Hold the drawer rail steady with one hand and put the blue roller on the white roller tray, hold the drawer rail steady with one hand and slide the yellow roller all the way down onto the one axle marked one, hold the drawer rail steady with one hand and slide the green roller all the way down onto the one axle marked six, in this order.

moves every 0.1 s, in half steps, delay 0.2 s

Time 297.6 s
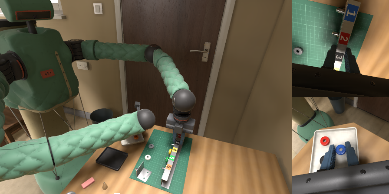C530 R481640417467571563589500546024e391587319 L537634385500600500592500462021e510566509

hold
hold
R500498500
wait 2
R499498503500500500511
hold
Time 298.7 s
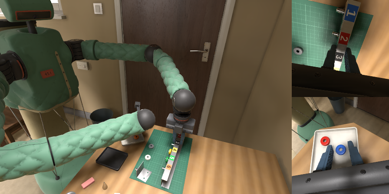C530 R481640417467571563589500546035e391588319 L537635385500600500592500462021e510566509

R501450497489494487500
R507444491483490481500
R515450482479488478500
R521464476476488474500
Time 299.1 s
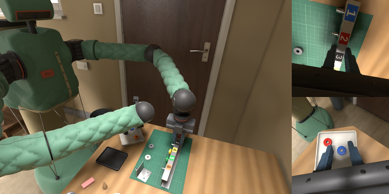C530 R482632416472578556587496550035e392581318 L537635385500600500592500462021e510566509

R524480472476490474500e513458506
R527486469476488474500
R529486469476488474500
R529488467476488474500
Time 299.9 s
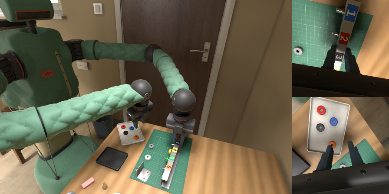C530 R494625402499598521572486568035e392564318 L537635385500600500592500462021e510566509

R530500466475488473500e501480502
R530500466476490474500e497492499
R530504466476490474500
R529506469475488473500
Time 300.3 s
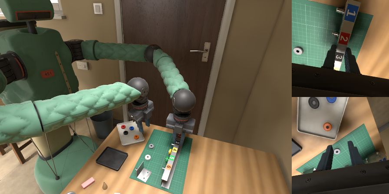C530 R501625395518598504563486576035e391559317 L537635385500600500592500462021e510567509

R529508469476488474500
R529508469476488474500
R531510468475488473500
R533512467475488473500
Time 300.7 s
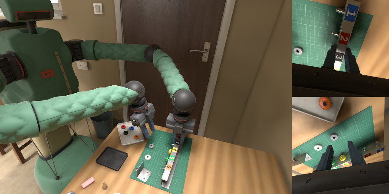C530 R508627388537592489553489584035e389559316 L537635385500600500592500462021e510567509

R537516468476488474500
R543522466476488474500
R544524468479490476500
R535520473482492479500
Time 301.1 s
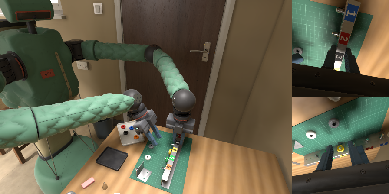C530 R516631380555580478543495590035e389561316 L537635385500600500592500462021e510567509

R528514482486494486500e510518505
R523516486493496492500e516514509
R522514490
R520514491499500498500
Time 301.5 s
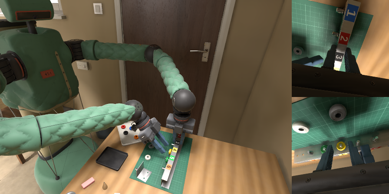C530 R523635375565571473538500592035e390564316 L537635385500600500592500462021e510566509

R518510496
R508504497
hold
hold
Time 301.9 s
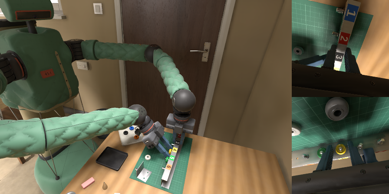C530 R527638374565571473538500592035e392566317 L537635385500600500592500462021e510566509

hold
R501498502500500500465
hold
hold
hold
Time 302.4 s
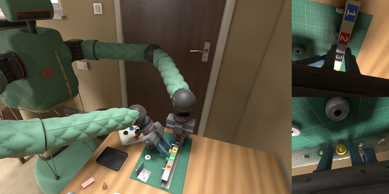C530 R527638374565571473538500592034e392566317 L537635385500600500592500462021e510566509

hold
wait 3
R494498502
R489498506
R484498508
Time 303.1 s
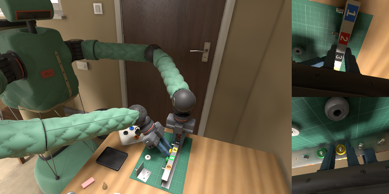C530 R527638374565571473538500592024e392566317 L537635385500600500592500462021e510566509

R480498509
R480498509
R483496512
R497498529
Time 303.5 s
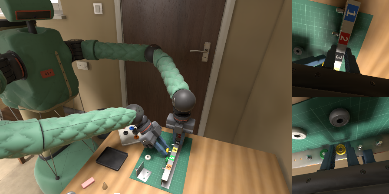C530 R523638375565571473538500592024e390566316 L537635385500600500592500462021e510566509

R511498549
R525498572
R533498588
R537498593
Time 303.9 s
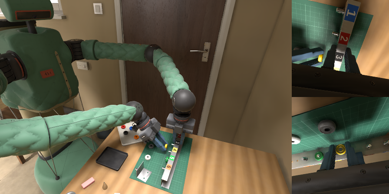C530 R525638385565571473538499592024e396567320 L537635385500600500592500462021e510566509

R536498589
R529498570
R524498549
R522496526
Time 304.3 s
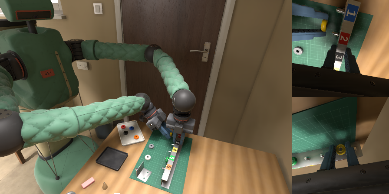C530 R532638403565571473539500592024e410568331 L537635385500600500592500462021e510566508

R520496508 L497516499
R511496500
hold
hold
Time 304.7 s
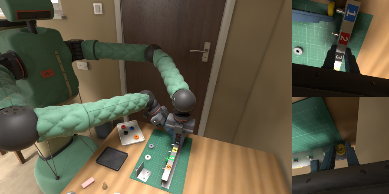C530 R536638406565571473538500592024e414569335 L537635385500600500592500462021e510566508

R500498500 L498516501
R500498500
R500498500
R501498497
R503498497
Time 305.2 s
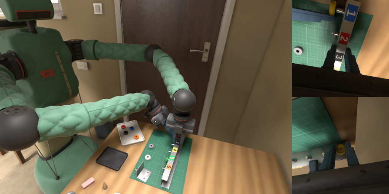C530 R537638406565571473538500592024e414569335 L537635385500600500592500462021e510566508

hold
R502496499
R504496499
R504498499
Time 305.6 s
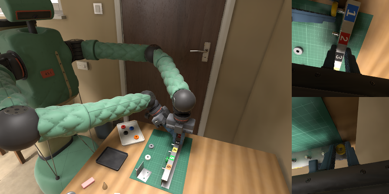C530 R537638406565571473538500592024e414569335 L537635385500600500592500462021e510566508

R504498499
R504498499
R506498498
R508498497
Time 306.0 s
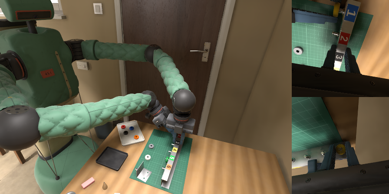C530 R538638405565571473538500592024e414569335 L537635385500600500592500462021e510566508

R506498498
R506498498
hold
R498498501
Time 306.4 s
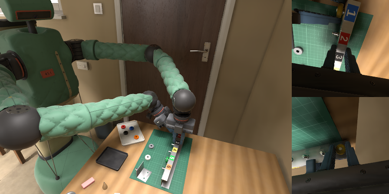C530 R540638405565571473539500592024e415569336 L537635385500600500592500462021e510566508

hold
hold
hold
hold
hold
R500498500500500500511
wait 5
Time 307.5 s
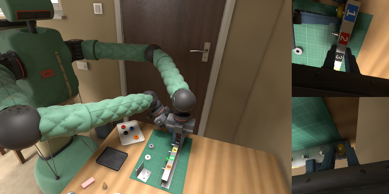C530 R540638405565571473538500592033e415569336 L537635385500600500592500462021e510566508

R496496501
R491494503
R483492506
R476490511
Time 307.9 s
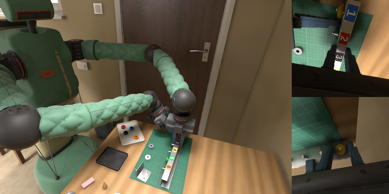C530 R539638405565571473538500592035e415569335 L537635385500600500592500462021e510566508

R472488510
R466488495
R464488475
R462490448501500504500
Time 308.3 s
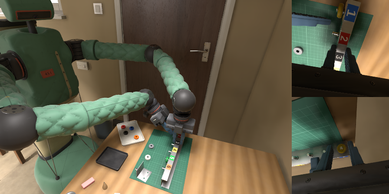C530 R534636406565571473538500592035e412567333 L537635385500600500592500462021e510566508

R461492427503500508500
R460492410503500509500
R461492408504500511500
R464492411508500516500
